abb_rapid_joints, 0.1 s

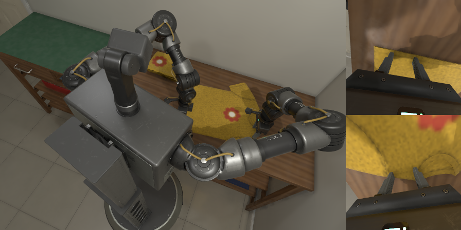R joints 106 44 -130 100 -60 6 -148, 514 -374 25, 0 0 -100, 93 37 0, 51. L joints 104 -11 -121 112 -54 1 141, 369 -17 16, 0 0 -100, 93 37 0, 51. Torso joints 698. Base. Camera -163 -285 942, 46 28 -84, 58 -81 4
T_ROB_R: MoveAbsJ [105.6,43.9,-129.7,100.0,-60.1,6.5,-147.9], vmax, fine, tool0;
T_ROB_R: g_MoveTo 51.1;
T_ROB_L: MoveAbsJ [104.1,-10.6,-120.8,112.0,-54.1,1.2,141.1], vmax, fine, tool0;
T_ROB_L: g_MoveTo 51.1;
Set_torso [698.2];
Set_base [0.0,0.0,0.0];

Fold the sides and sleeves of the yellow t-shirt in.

T_ROB_R: MoveAbsJ [105.5,43.8,-129.7,99.9,-60.0,6.4,-148.0], vmax, fine, tool0;
T_ROB_L: MoveAbsJ [103.7,-10.7,-121.1,111.7,-54.1,1.0,140.9], vmax, fine, tool0;
T_ROB_L: g_MoveTo 48.1;
